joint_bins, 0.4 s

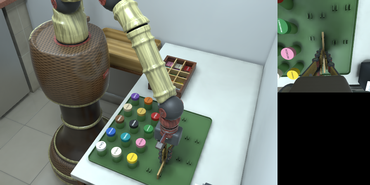R joints 31 50 26 62 0 41 -117, 637 -366 782, 0 0 -100, 100 -7 0, 6. Torso joints 262. Camera 763 -1011 1702, -26 70 -66, 94 35 0

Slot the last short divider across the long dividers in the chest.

128 125 128 129 128 130 128 0 128
